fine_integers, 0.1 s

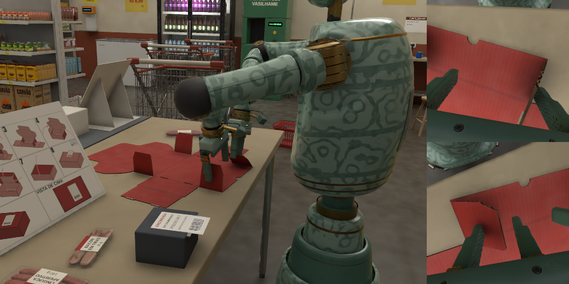R 351 -39 55, 2 26 -97, 10 96 26, 41. L 369 102 55, -4 -24 -97, 10 96 -25, 110. Base. Camera -21 1215 502, 33 -90 -29, -94 -35 2
35126,-3934,5506,1681,30997,4090,4108,36877,10244,5506,-1697,-30838,3859,10998,0,0,0

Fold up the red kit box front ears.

35241,-2748,3603,1674,30976,4228,3489,36674,9007,3585,-1705,-30851,3989,6993,4,-4,-1
